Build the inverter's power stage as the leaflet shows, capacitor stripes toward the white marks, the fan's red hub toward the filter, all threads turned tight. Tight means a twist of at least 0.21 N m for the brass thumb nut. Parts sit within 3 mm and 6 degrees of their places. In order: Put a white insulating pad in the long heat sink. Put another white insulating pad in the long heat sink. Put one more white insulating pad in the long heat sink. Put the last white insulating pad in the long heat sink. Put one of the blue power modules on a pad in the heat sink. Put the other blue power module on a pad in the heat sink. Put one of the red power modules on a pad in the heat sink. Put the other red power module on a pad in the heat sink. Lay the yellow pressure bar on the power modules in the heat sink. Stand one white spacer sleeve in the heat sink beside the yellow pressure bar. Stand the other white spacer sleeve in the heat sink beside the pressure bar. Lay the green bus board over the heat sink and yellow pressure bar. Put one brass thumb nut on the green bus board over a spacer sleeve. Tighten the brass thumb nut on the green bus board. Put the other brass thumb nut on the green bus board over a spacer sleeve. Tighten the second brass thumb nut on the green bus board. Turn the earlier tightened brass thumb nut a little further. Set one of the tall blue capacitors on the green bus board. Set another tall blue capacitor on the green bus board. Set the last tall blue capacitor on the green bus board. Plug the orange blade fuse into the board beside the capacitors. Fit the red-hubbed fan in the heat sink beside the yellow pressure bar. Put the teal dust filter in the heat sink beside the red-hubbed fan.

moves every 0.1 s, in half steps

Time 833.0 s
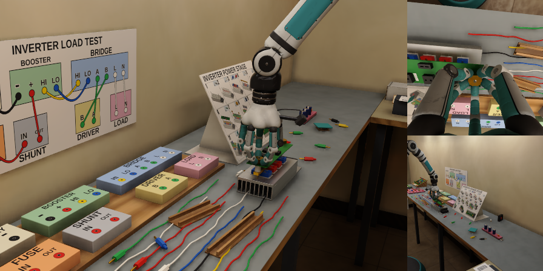C517 R544603540500600500401500487021t500481645i519494646m512515645r489514646l482494646e610463530

R502496499500606500500
R502496499500606500500
R502496499500606500500
R502496499498606501500i490503495m494494496r507493495
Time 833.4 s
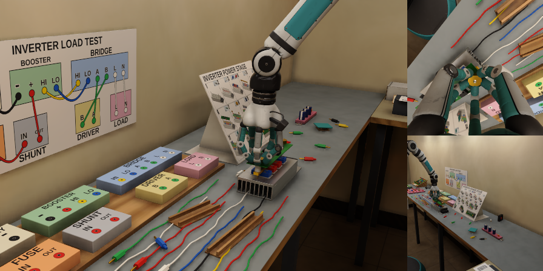C517 R544603540500600500415500553021t500481645i519494646m511515645r489514646l481494646e610463530

R502496499499604503500
R502496499500604500500
R502496499500606500500
R502496499500606500500
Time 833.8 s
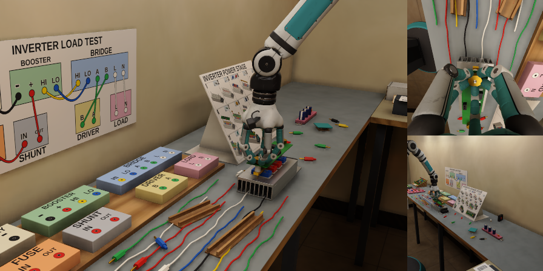C517 R544603540500600500487500599022t500481645i519494646m511515645r489515646l481494646e610463530

R502496499500606500500
R502496499500606500500
R502496499501606502500
R502496499501604502500i490502495l512501495
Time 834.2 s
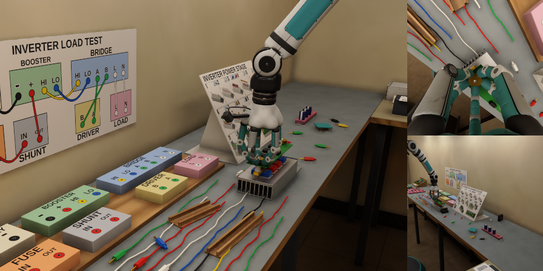C517 R544603540500600500554500584022t500481645i519494646m511515645r489515646l481494646e610463530

R500496500498604501500
R500496500498606501500
R500496500500606500500
R500496500501586502500
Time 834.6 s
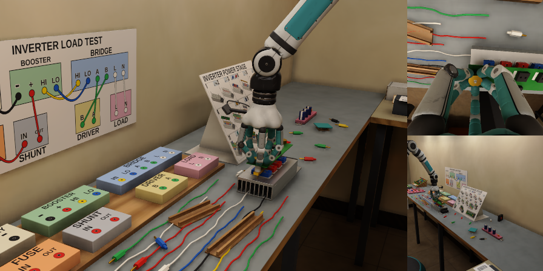C517 R544603540500600500599500514022t500481645i519494646m512515645r489515646l482495646e610463530

R500496500501544502500
R501496502500512500500
hold
hold
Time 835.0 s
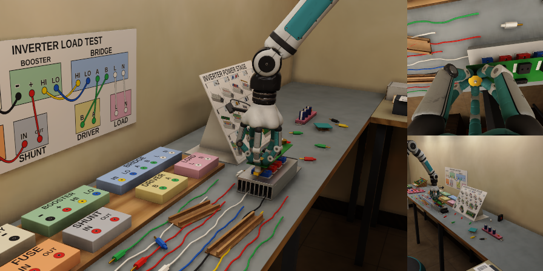C517 R544603540500600500600500502022t500481645i519494646m512515645r489515646l482495646e610463530

R501496502501492502500t500503499i494501497m496497498r503496498l506500497
R501496502501482502500t500501500i499500500m499500500r500499500l501500500
R500496500500464500500t500499500i501500500m501500500r500501500l499500500
R502496499500442500500m501500500
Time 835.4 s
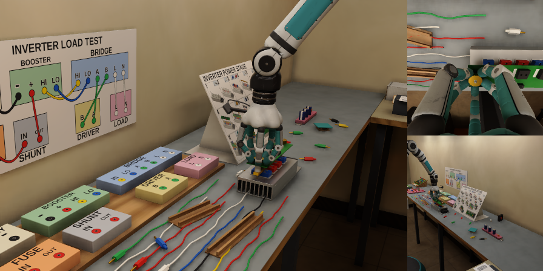C517 R544603540500600500598500522025t500480645i520494646m512517646r487516647l481494647e610463530

R503498501500420500500t500499499i500499499m501500499r501501499l499500499
R503498501500404500500t500498500i501499500m501500499r501501499
R503498501500396500500t500498500i502499500m501501499r500501499l498499500
R503498501500394500500
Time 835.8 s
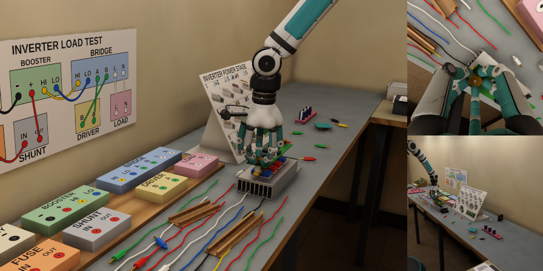C517 R544603540500600500559500581028t500478645i521493646m513518645r487518646l479494646e610463530

R503498501500394500500t500500499
R503498501498396501500t500501500
R503498501498396501500
R503498501500394500500t500500501r500501500l499500500
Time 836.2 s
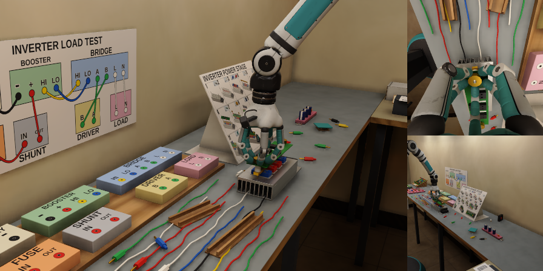C517 R544603540500600500495500600028t500479645i522493646m514518645r487518646l479493646e610463530

R503498501500394500500t500499500l498500500
R503498501500394500500t500499500m500500501
R503498501500396500500t500498500i501500500m501501501r499501500l499499500
R504498500500396500500t500498501r499501501
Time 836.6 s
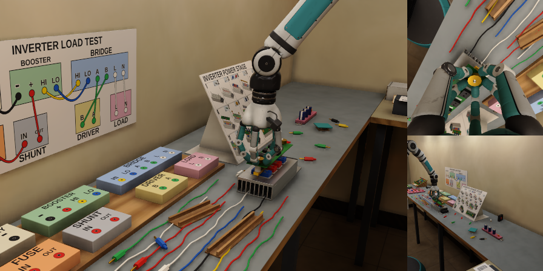C517 R544603540500600500419500559031t500477645i522493646m514519646r487519646l477493646e610463530

R504498500500394500500i501500501m501501501r499501501
R503498501501394502500t500499501l499500501
R502498499500396500500
R502498499500396500500m500501500
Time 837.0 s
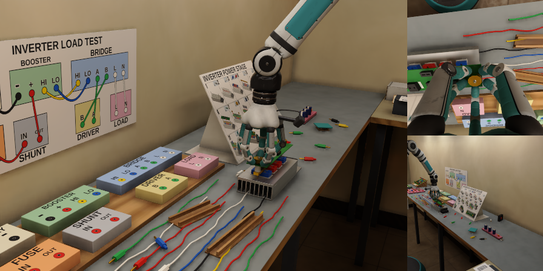C517 R544603540500600500401500485033t500475646i523492647m515520647r486520647l476493647e610463530

R501498502500394500500
R503498501500394500500
R503498501500394500500
R503498501500396500500
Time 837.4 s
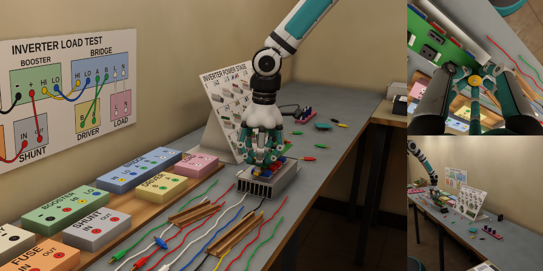C517 R544603540500600500442500419033t500475646i523493647m515520647r486520647l476493647e610463530

R503498501500396500500
R503498501500394500500
R503498501500394500500
R503498501500396500500
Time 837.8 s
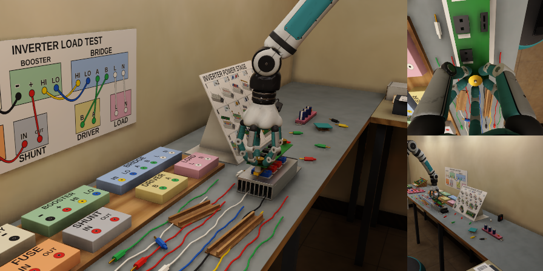C517 R544603540500600500506500400033t500475646i523493647m515520647r486520647l476493647e610463530

R504498500501396502500
R504498500501394502500
R502498499500394500500
R500498500500394500500
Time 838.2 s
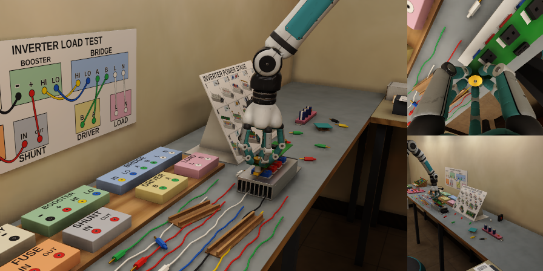C517 R544603540500600500581500442033t500475646i523493647m515520647r486520647l476493647e610463530

R503498501500414500500
R503496501500456500500
R503496501
R503498501
hold
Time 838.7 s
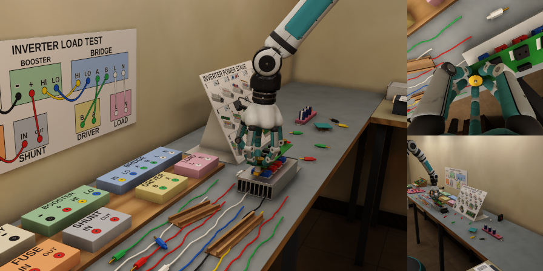C517 R544603540500600500595500468033t500475646i523493647m515520647r486520647l476493647e610463530

R503498501498506501500t500503500i496501500m498497500r502497500l504501500
R503498501498516501500t500505500i495502500m497496500r503496500l506501500
R503498503500528500500t500505500i494502500m497496500r503496500l506502500
R503498503500542500500t500501500i498501499m499499499r501499499l502501499
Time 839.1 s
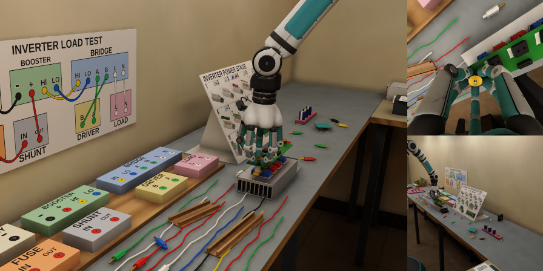C517 R544603540500600499592500460027t500479647i520494647m513518647r488518647l480493647e610463530

R503498501500560500500t500503498i494502496m497496497r504495496l506502496
R503498501500582500500t500506496i490504494m494492495r506490494l511503494
R502498499500598500500t500508496i487505493m492490494r508488493l514503493
R503496501500606500500
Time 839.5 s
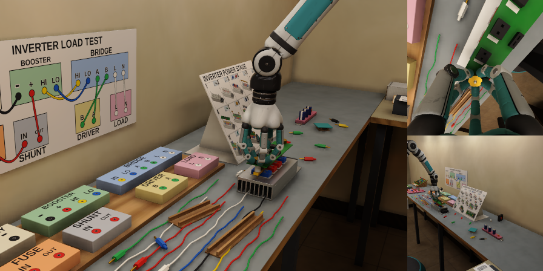C517 R544603540500600500560500420022t500481645i518493646m511515645r489517646l482495646e610463530

R503496501500606500500
R503496501500606500500i488506493
R503496501500606500500
R503496501500606500500
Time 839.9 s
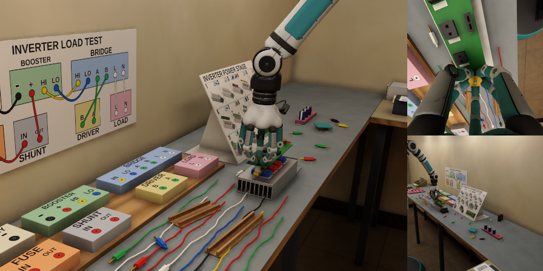C517 R544603540500600500476500403022t500482645i518493646m511515645r489516646l482495646e610463530

R503496501500604500500
R503496501500604500500
R503496501500606500500
R503496501500606500500
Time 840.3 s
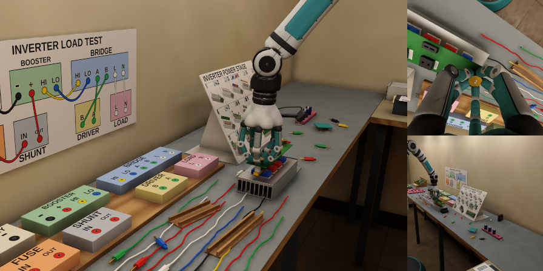C517 R544603540500600500414500448022t500482645i518493646m511515645r489516646l482495646e610463530

R503496501498606501500
R503496501498606501500
R501496502500606500500
R501496502500606500500i488507493
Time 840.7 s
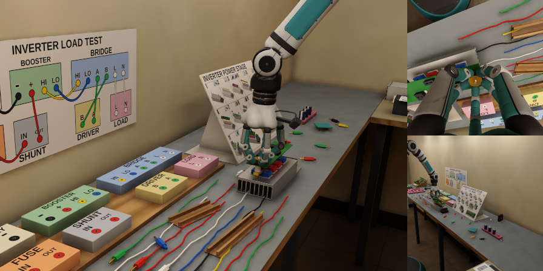C517 R544603540500600500403500524022t500481645i518492646m512515645r489516646l482495646e610463530

R503496501500606500500
R503496501500606500500
R503496501500604500500
R503496501500604500500t500505497i490508494m493494495r506492495l511501494
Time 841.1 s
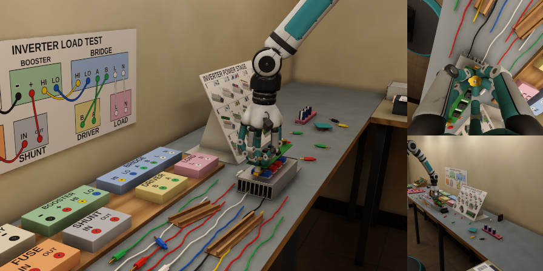C517 R544603540500600500449500586022t500481646i518492646m512515645r489516646l482495646e610463530

R503496501500606500500t500504498i492507495m494495496r505493496l509500495
R503496501500606500500r504493496
R503496501500606500500t500504498m495495497l509500496
R503496501500606500500
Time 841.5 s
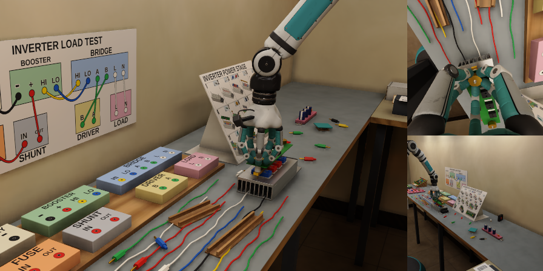C517 R544603540500600500525500597022t500481646i518493646m512515645r489516646l482495646e610463530

R503496501500606500500
R503496501500606500500
R503496501500606500500
R503496501500606500500
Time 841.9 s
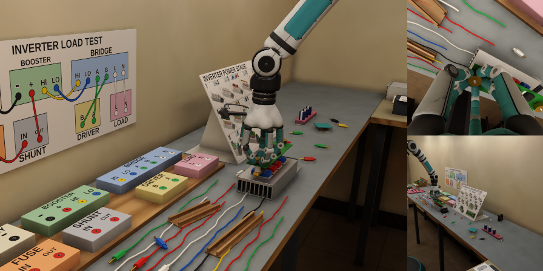C517 R544603540500600499586500551022t500481646i518493646m512515645r489516646l481495646e610463530

R503496501500604500500
R503496501501570502500
R503496501501528502500
R503496501500506500500t500505498i491507495m493495496r505492496l511500495
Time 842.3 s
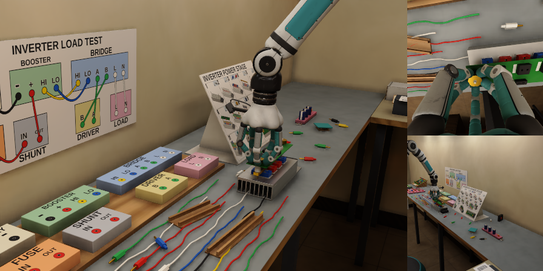C517 R544603540499600500600501502022t500481646i518493646m512515645r489516646l481495646e610463530

Rt500506497i489508494m492494495r506491495l513500494
Rt500505497i490507494m493494495r505491495l511501494
Rt500502499i496503498m497497498r502496498l505500498
Rt500499500i501500500m501500500r500501500l499500500
Ri501500500
Rt500499500i501500500m501501500r500501500l499499500
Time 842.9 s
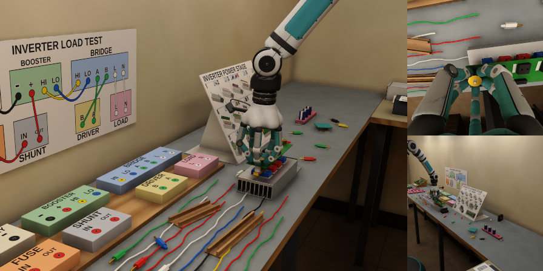C517 R544603540500600500600500502025t500480646i519492647m513515646r489518646l480495647e610463530

Rt500499500i501500500r499500500
Rt500498500i502500500m501502500r498502500l498499500
Rt500498500
hold
Rt500498500i502500500m501502500l498499500
Ri502500500m501502501r499500500
Rt500498501i502500500m501502501r499500500l499499500
hold
Rm500501500l500499500
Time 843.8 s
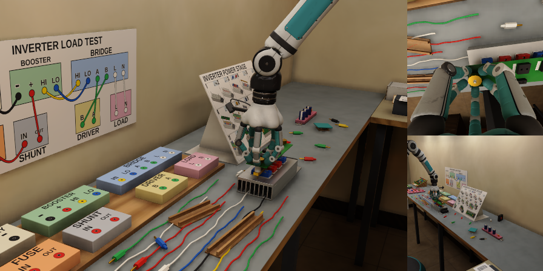C517 R544603540500600500600500502033t500475646i523492647m515519646r486520646l476493647e610463530

hold
R503498501500498500500
R502498499500478500500
R502498499500450500500
R502498499500424500500
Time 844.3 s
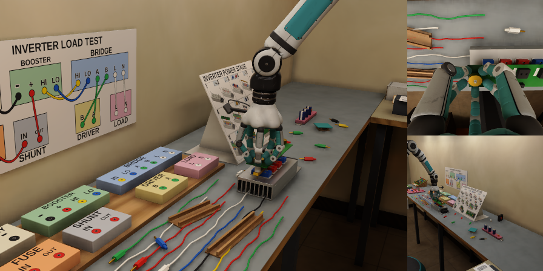C517 R544603540500600500598500520033t500475647i523492647m515520646r486520647l477492647e610463530

R503498501500408500500
R503498501500400500500
R503498501501396502500
R503498501501396502500
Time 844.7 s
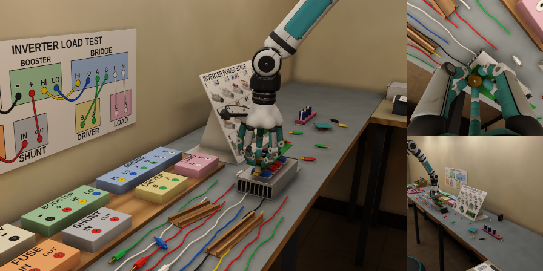C517 R544603540500600500560500580033t500475647i523492647m515520646r486520647l477492647e610463530

R503498501500396500500
R503498501500396500500
R503498501500396500500
R503496501500396500500
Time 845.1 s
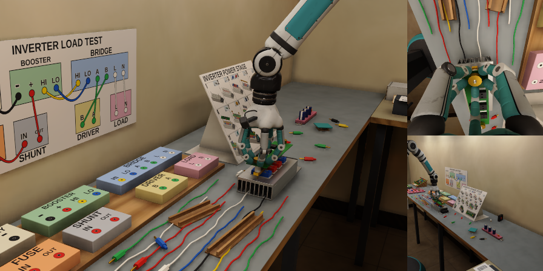C517 R544603540500600500496500600033t500475647i523492647m515520646r486520647l477492647e610463530

R500496500500396500500
R503498501500396500500
R503500501500396500500
R503498501500396500500
